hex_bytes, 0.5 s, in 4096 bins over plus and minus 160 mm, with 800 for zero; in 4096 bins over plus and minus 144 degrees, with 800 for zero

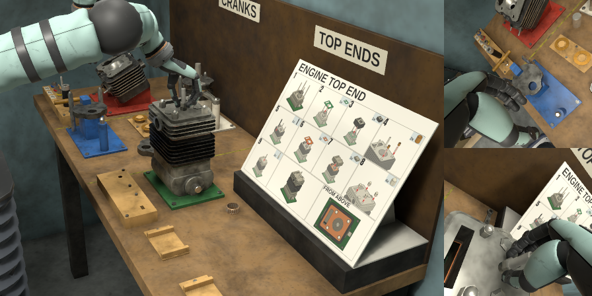R -78 467 1192, 0 100 0, 100 0 8, 12, tips 10 24 104, 20 51 105, 5 48 103. L -329 430 1403, 19 91 -38, 42 -42 -80, 32, tips 13 -16 105, 20 -61 105, 5 -62 105. Base. Camera 1477, 1 44 90, 100 -2 0

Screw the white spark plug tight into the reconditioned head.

8087FC8008047FB4A9AE181A7B380780184880180088580A7FF804800800800800989800800800800800800800800800800800800
